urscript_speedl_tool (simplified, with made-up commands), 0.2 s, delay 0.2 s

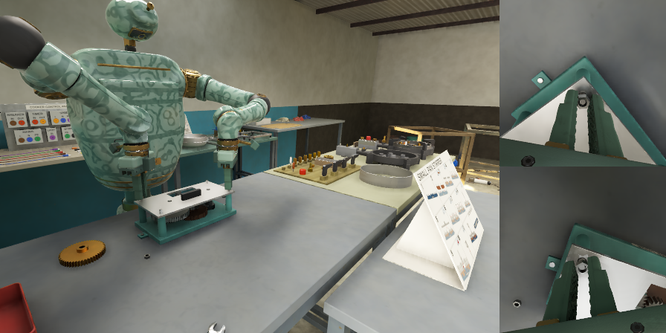R -317 295 760, 0 100 -1, 18 1 98, 12. L -66 296 853, 0 100 0, -9 0 -100, 12. Base. Camera 399, 0 26 96, 100 -1 0

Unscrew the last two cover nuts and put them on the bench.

right: speedl(in_tool([0.013, -0.022, -0.048, 0.00, 0.01, 0.83]), a=5)
right: rq_move(255)
left: speedl(in_tool([0.015, -0.026, -0.053, 0.00, 0.00, 0.72]), a=5)
left: rq_move(255)
set_base([0.000, 0.000, 0.00])
